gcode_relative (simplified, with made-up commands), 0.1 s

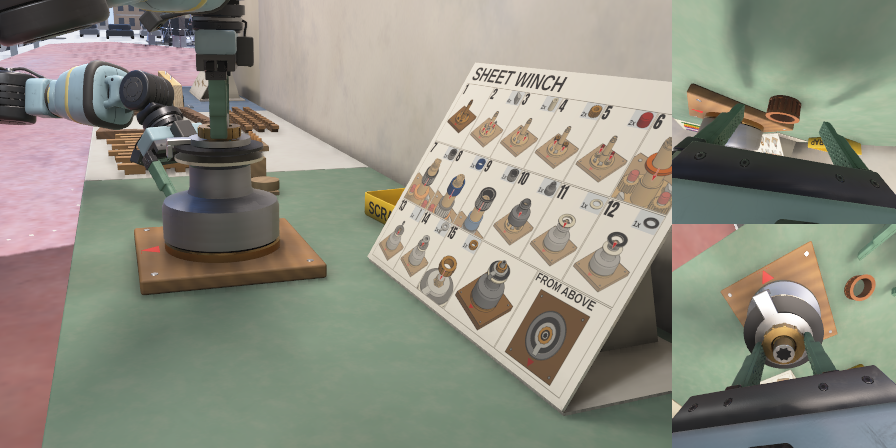R 583 -17 983, 0 0 -100, 20 98 0, 52. L 579 205 846, 35 -61 -71, 86 50 -1, 105. Base. Camera 459 -929 1110, 29 92 -27, 96 -29 1

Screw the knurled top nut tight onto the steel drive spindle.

T1 G91 G1 X0.0 Y-0.3 Z-0.1 A-0.2 B0.0 C-10.2 S41.9
